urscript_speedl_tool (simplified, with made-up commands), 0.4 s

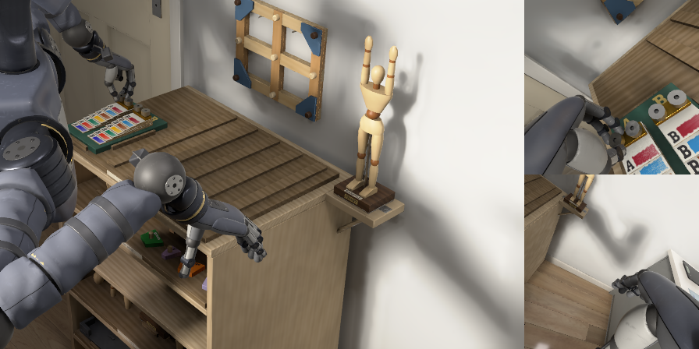R -40 852 1114, 0 100 0, 84 0 55, 96, tips 15 -12 123, 21 106 124, 4 106 125, -13 107 122, -28 104 102. L -331 1034 2041, -1 100 0, -75 0 -66, 9, tips 19 -33 123, 28 -59 125, 5 -56 123, -10 -42 56, -22 -41 51. Base. Camera 1109, 2 53 85, 100 -4 0

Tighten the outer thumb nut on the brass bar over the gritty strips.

right: speedl(in_tool([0.000, 0.000, 0.000, 0.00, 0.00, 0.00]), a=5)
right: rq_move(0)
right: set_thumb([0.000, 0.000, 0.000])
right: set_index([0.000, 0.000, 0.000])
right: set_middle([0.000, 0.000, 0.000])
right: set_ring([0.000, 0.000, 0.000])
right: set_little([0.000, 0.000, 0.000])
left: speedl(in_tool([0.001, 0.001, 0.001, 0.00, 0.00, 0.15]), a=5)
left: rq_move(255)
left: set_thumb([0.000, 0.000, 0.000])
left: set_index([0.000, 0.000, 0.000])
left: set_middle([0.000, 0.000, 0.000])
left: set_ring([-0.001, -0.003, -0.001])
left: set_little([0.000, 0.000, 0.000])
set_base([0.000, 0.000, 0.000])
